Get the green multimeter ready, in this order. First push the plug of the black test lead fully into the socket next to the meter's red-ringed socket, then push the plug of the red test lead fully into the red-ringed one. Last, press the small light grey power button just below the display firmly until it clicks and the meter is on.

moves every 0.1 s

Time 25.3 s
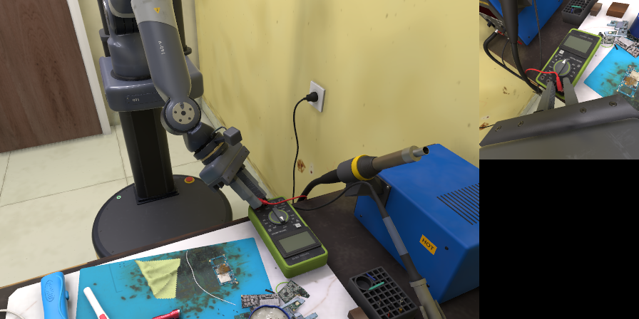C536 R511622386566571475463502407019e455507437

hold
R499494501500502500500
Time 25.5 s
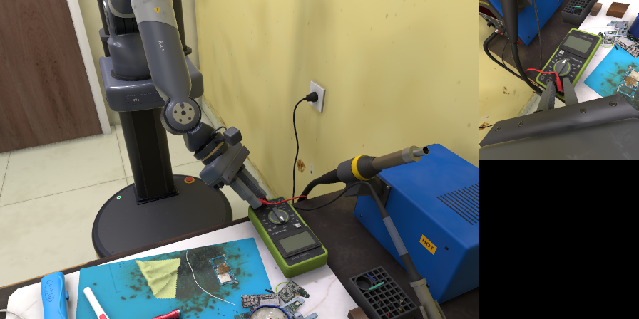C536 R511622386566571475463502407019e455507437

R499489500500504500500
R503486497499505500500
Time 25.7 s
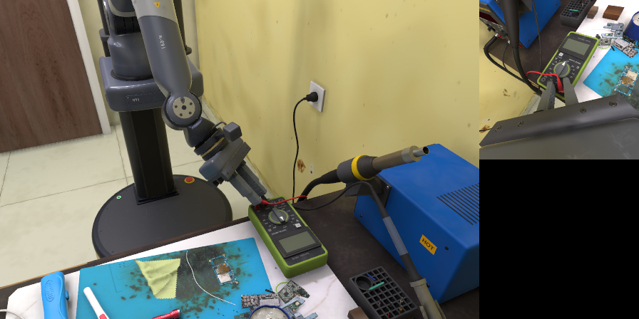C536 R511619385565571472459501409019e455505439

R510485493498506500481
R520489486498508499500
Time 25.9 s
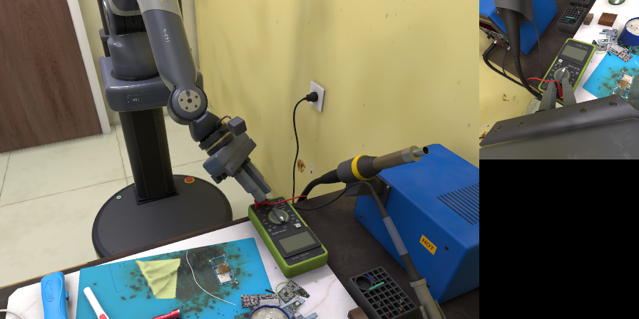C536 R514616383563570468455500411010e456503441

R527495481498509499500
R529503481498509499500
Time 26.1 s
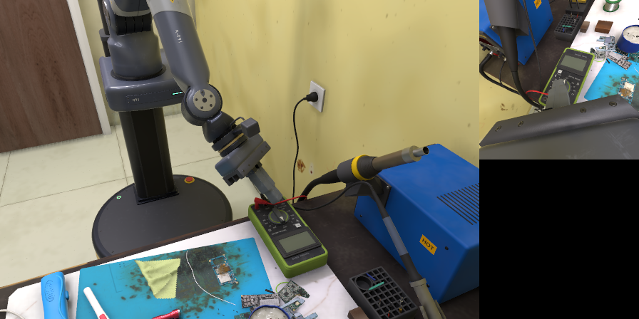C536 R520616378561570463449499414000e460505441

R528508482499509499500
R521513486500508499500
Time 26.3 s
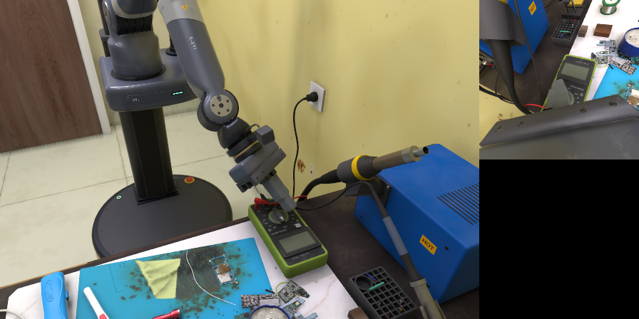C536 R526619375559569459443499418000e464508441

R514514491500507499500
R508511495501505500500
